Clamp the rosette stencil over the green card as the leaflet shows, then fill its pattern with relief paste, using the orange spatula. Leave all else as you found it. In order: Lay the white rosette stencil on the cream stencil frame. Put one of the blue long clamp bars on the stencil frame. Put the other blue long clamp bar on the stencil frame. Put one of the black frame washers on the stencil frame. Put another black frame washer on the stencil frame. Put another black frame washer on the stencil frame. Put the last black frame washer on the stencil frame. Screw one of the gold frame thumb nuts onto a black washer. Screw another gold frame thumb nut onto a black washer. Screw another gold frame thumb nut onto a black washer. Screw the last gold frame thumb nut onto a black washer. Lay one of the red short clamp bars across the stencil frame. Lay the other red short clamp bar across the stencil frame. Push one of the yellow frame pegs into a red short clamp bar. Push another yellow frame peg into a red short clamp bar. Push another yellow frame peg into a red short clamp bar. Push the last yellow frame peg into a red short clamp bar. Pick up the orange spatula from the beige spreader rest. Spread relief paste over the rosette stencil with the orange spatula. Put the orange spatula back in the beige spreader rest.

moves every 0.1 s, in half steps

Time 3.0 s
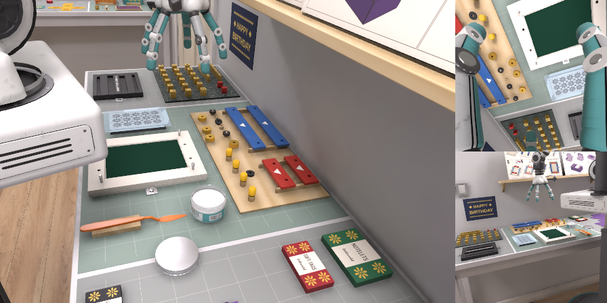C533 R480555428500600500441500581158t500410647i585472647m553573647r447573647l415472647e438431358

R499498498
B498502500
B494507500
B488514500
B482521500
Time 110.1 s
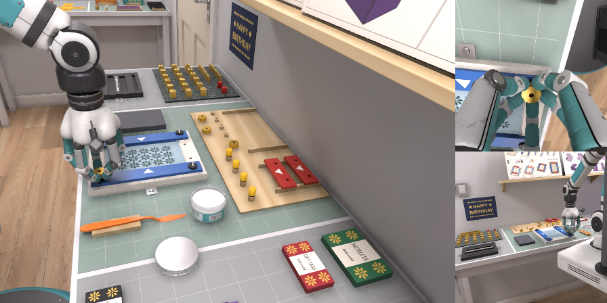C533 R442605386500600500417500556020t500483645i516493645m512513645r491515646l483496645e363486357

R501500497500606500500
R501500497500606500500
R502500499500604500500i480508486m485486488l520502488
R502500499500604500500
R501500497501606502500
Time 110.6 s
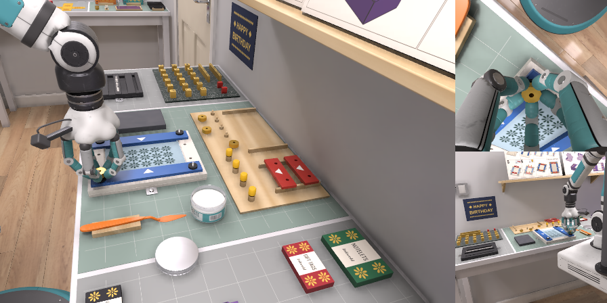C533 R442605386500600500502500600020t500482645i516493645m512514645r490515646l483495645e362486357

R502500499501606502500
R502500499500604500500
R501500497500604500500
R501500497500604500500
R502500499500604500500i480508487m485486488r513480486l520502489
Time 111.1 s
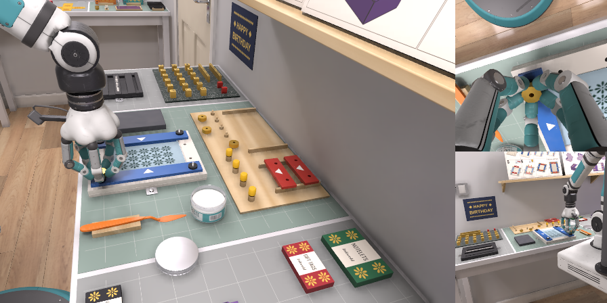C533 R442605386500600500585500553020t500482645i517494645m512514645r490515646l484495645e363486357

R502498499500604500500
R501498497500604500500
R501500497500604500500
R501500497500604500500t500516491i479505487m488485489r516483486l519507489
R501498497502604499500
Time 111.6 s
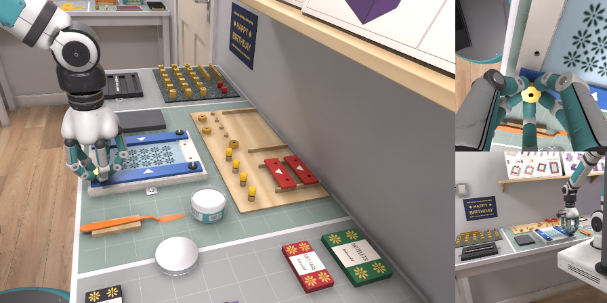C533 R442605386500600500591500458020t500482645i517496645m509515645r488513646l484492646e363486357

R501498497502604499500
R501500497500604500500
R501500497500604500500i478505487r516483486l519507488
R501498497500604500500
R501498497500604500500i478504487m489484489r517484486l519508488
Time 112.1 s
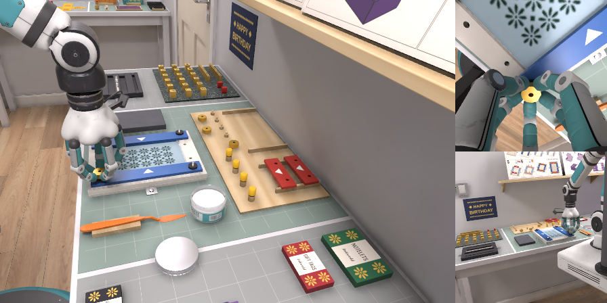C533 R442605386500600500515500401020t500482646i517495645m510515645r488513646l484493646e363486357

R501500497500604500500
R501500497500604500500t500514491i480504488m490486490r515485487l517507489
R501498497500602500500t500507497i491503496m494494496r506492495l509502496
R501498497500602500500t500499500i501502500m498502500r498498500l501497500
R501500497500550500500i501502500r497499500l500497500
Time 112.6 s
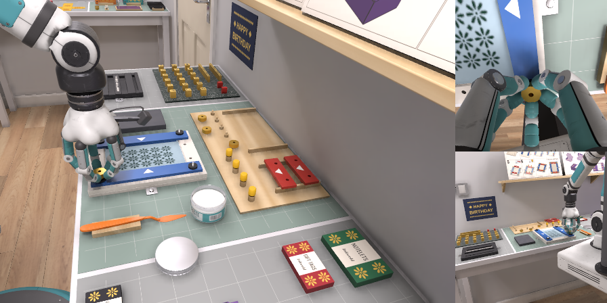C533 R442605386500600500426500433022t500481646i517493646m512514645r489515646l482495646e363486357

R501500497500464500500t500499500i501502500m499502500
R502500499499412498500i501501499r499500499l500499499
R502500499499398498500t500499499i502500499m501501499r500501499l499499499
R499500498500396500500t500495500i506498500m503504500r498505500l494499500
R499500498500396500500m504505501r498506500l493500500
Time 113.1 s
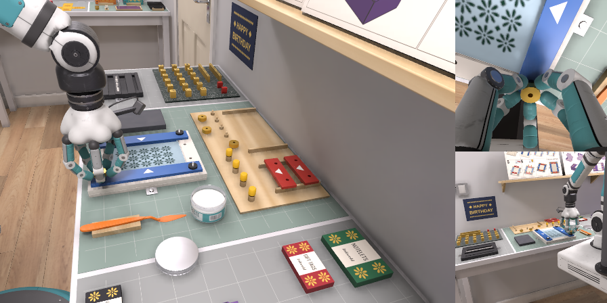C533 R442605386500600500485500401027t500478646i520494645m512517645r486517646l480492646e363486357

R499500498500396500500t500496501
R502498499500396500500i502499501m502502501l498500501
R502498499500396500500t500498500
R499500498500396500500t500499500
R499500498500396500500
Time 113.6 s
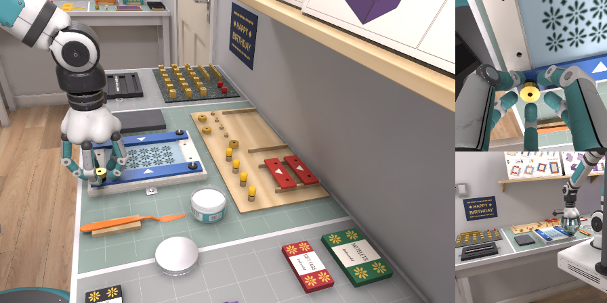C533 R442605386500600500575500434037t500474646i525492647m515521646r484521646l475492647e363486357

R499500498500396500500
R500500500500396500500
R500498500500398500500
R502498499500398500500
R501500497500396500500
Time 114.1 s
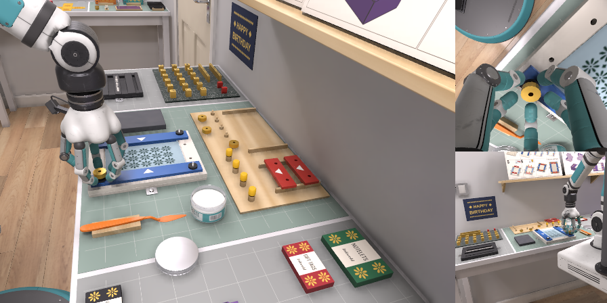C533 R442605386500600500597500526037t500474646i525492647m515521646r484521646l475492647e363486357

R499500498500396500500
R499500498500396500500
R500498500500396500500
R502498499500396500500
R501500497500396500500
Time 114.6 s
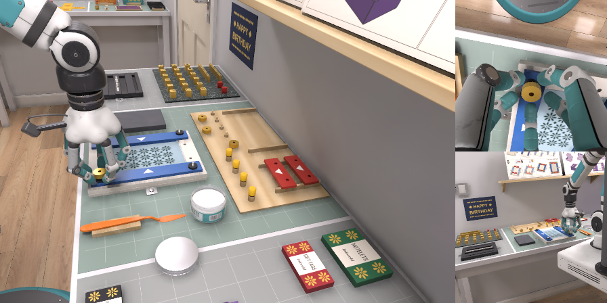C533 R442605386500600501531500595037t500474646i525492647m515521646r484521646l475492647e363486357

R499500498500396500500
R500500500499396498500
R500500500499396498500
R499498498500398500500
R499498498500398500500
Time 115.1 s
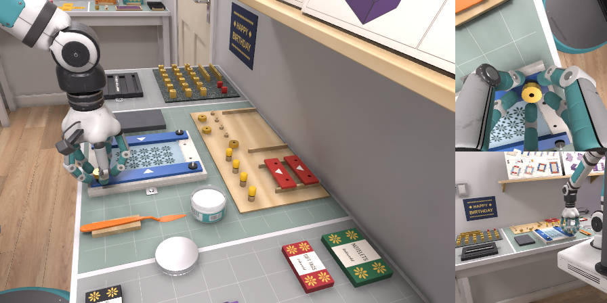C533 R442605386500600500438500579037t500474646i525492647m515521646r484521646l475492647e363486357

R502500499500396500500
R500500500500396500500t500502500i497501500m499498500r501499500l503501499
R499500498500396500500t500505500i495501500m497496500r502497500l506502499
R499498498500410500500i495501500l505502500
R501498497500448500500t500505500i495501500m497496500r503497500l504502500
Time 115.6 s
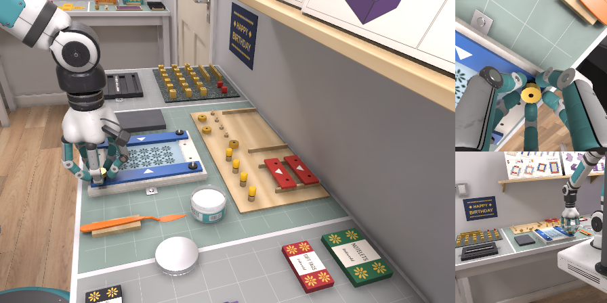C533 R442605386500600500400500496030t500478646i521493647m513518647r486520646l479493646e363486357

Rt500504500i496501500m497496500r503497500l504501500
Rr503497500l503501500
R500500500t500501500i498501499m499499499r500499500l502500499
R500500500500514500500t500505497i491503495m494493495r504493496l509503495
R499500498500552500500t500511494i483506490m489486490r509487491l517506490
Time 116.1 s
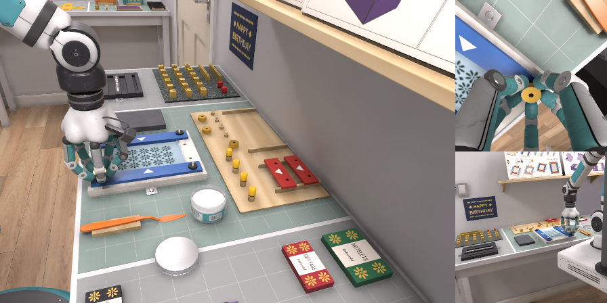C533 R442605386500600500400500492023t500482646i517494646m512516646r488517646l481494647e363486357

R499500498500588500500t500510495i485505492m490487492r508489493l515505492
R500498500500602500500t500510495i485506491m490486491r509488492l517505491
R500498500500604500500t500512493i482507488m487484488r510485489l520507488
R502498499500604500500t500514492i479509486m485482486r511483488l522507486
R502498499502604499500
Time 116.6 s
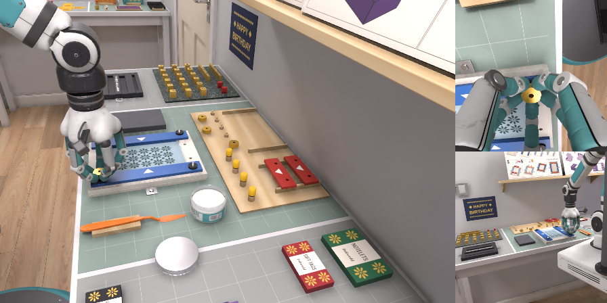C533 R442605386500600500433500574020t500483645i516494646m512515646r490516645l483494646e363486357

R502498499502604499500
R502498499500604500500
R502498499500604500500
R502498499500604500500
R502498499500604500500
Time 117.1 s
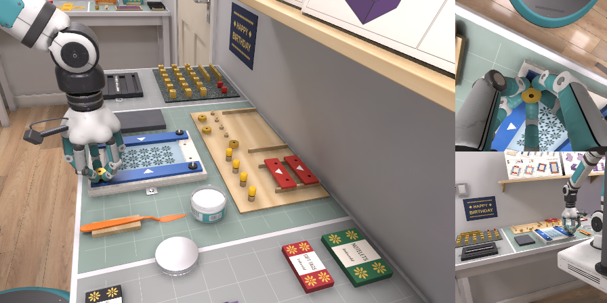C533 R442605386500600500526500597020t500483645i516494646m511515646r490516645l483494646e363486357

R504498499500604500500
R504498499500604500500
R504498499500604500500i480510486r509482489l521507487
R504498499500604500500
R504498499500604500500
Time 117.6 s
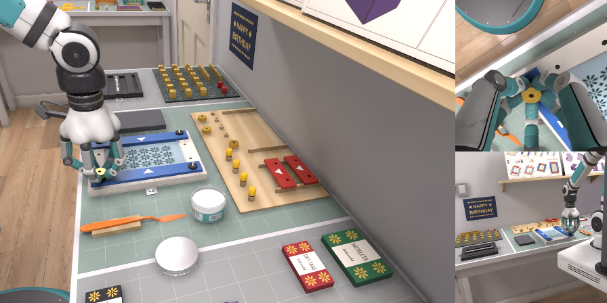C533 R442605386500600500595500532020t500483645i516494646m511515646r490515645l483494646e363486357

R503498497500604500500
R503498497499604498500
R503498497499604498500
R503496497500604500500
R503498497500604500500
